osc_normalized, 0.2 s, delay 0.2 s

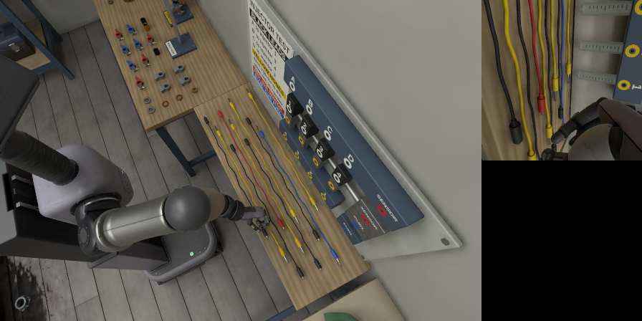R 435 -290 865, 0 -67 -74, 100 -1 0, 2, tips 13 28 104, 13 50 104, 5 37 62, -8 34 55. Base. Camera 375 -426 1819, 10 38 -92, 89 -45 -8

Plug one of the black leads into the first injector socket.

[0.003, -0.025, -0.100, 0.000, 0.000, 0.000, 0.86, 0.000, 0.000, 0.000, 0.000, 0.000, 0.000, 0.000, 0.000, 0.000, 0.000, 0.000, 0.000, 0.000, 0.000, 0.000]
